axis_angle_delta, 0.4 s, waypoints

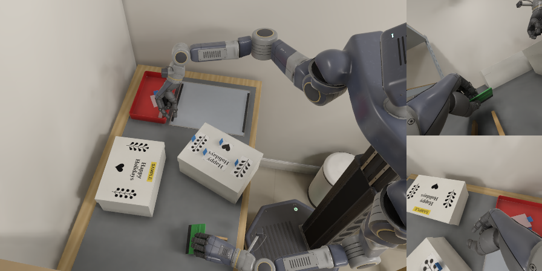R 542 -402 168, -16 65 -74, 82 -32 -46, 8, tips 15 31 125, 15 63 126, 7 43 74, -10 40 66, -22 40 59. L 526 54 61, 56 -52 -65, -62 25 -74, 2, tips 16 -39 124, 21 -56 125, 4 -56 125, -12 -55 121, -27 -51 109. Base. Camera 587 379 1209, -12 -53 -84, -98 21 1

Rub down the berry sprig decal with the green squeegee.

right position: 0.1 0.0 0.0; gripper: 0.7; thumb: 0.0 0.0 0.0; index: 0.0 0.0 0.1; middle: 0.0 0.0 0.0; ring: 0.0 0.0 0.0; little: 0.1 0.0 -0.1
left position: 0.2 -4.1 6.0; rotation: 0.49 0.68 -0.55 8.7; gripper: 0.0; thumb: 0.1 -1.6 -0.6; index: -0.1 1.2 -0.4; middle: 0.1 0.5 -0.2; ring: 0.0 0.2 -0.1; little: 0.0 0.0 0.1
base: 0.0 0.0 0.0
